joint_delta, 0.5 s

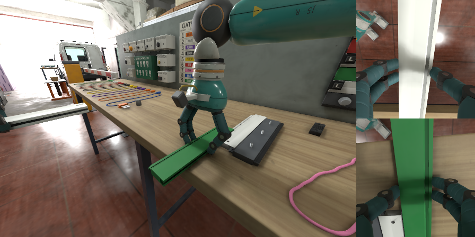R joints 86 40 -72 95 -96 86 -151, 456 -54 877, -2 2 -100, 72 69 0, 44, tips 0 -30 145, 12 31 147, -12 31 147. L joints 80 88 -65 120 -83 84 95, 395 310 965, 0 -1 -100, 72 69 0, 42, tips 0 29 145, 12 -30 146, -12 -30 146. Torso joints 469. Base. Head 0 24. Camera 200 0 1054, 91 0 -41, 0 -100 0

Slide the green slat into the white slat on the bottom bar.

R501499500499502501500516t500491500i500507500m500507500 L501500500500500500500485t500474492i500522493m500521494 E499500
